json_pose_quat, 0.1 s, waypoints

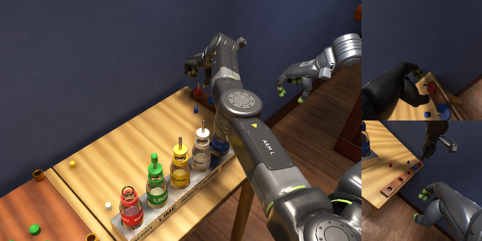R 439 -219 122, 0 0 -100, 95 31 0, 45, tips 15 17 124, 23 76 125, 6 77 126, -10 40 66, -21 39 59. L 711 -56 87, 6 1 -100, -100 -4 -6, 49, tips 15 -14 124, 24 -78 125, 6 -79 125, -10 -40 66, -21 -39 59. Base. Camera -27 530 775, 60 -41 -69, -56 -83 0
{"right": {"position": [0.439, -0.219, 0.122], "rotation": [0.001, -0.586, -0.810, 0.000], "gripper": 0.045, "thumb": [0.015, 0.017, 0.124], "index": [0.023, 0.076, 0.125], "middle": [0.006, 0.077, 0.126], "ring": [-0.010, 0.040, 0.066], "little": [-0.021, 0.039, 0.059]}, "left": {"position": [0.711, -0.056, 0.087], "rotation": [0.023, -0.722, 0.691, -0.018], "gripper": 0.049, "thumb": [0.015, -0.014, 0.124], "index": [0.024, -0.078, 0.125], "middle": [0.006, -0.079, 0.125], "ring": [-0.010, -0.040, 0.066], "little": [-0.021, -0.039, 0.059]}, "base": [0.000, 0.000, 0.000]}

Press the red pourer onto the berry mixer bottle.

{"right": {"rotation": [0.001, -0.586, -0.810, -0.001], "thumb": [0.015, 0.016, 0.124], "index": [0.024, 0.076, 0.125], "middle": [0.006, 0.077, 0.125], "little": [-0.022, 0.039, 0.059]}, "left": {"position": [0.711, -0.056, 0.085], "rotation": [0.024, -0.722, 0.691, -0.018], "thumb": [0.015, -0.015, 0.124], "middle": [0.006, -0.078, 0.125], "ring": [-0.010, -0.040, 0.065], "little": [-0.021, -0.039, 0.060]}}
